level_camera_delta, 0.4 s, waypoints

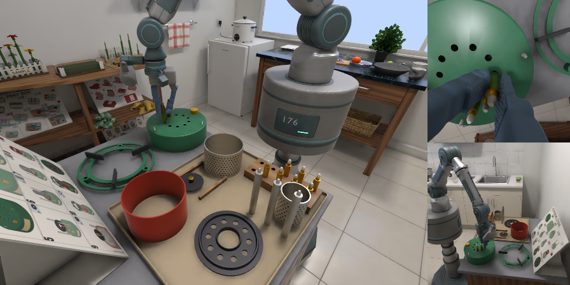R -175 338 681, 0 100 0, -98 0 -19, 13. Base. Camera 454, 1 56 83, 100 -2 0

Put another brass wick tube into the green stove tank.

R501522500500500500495 B500500500
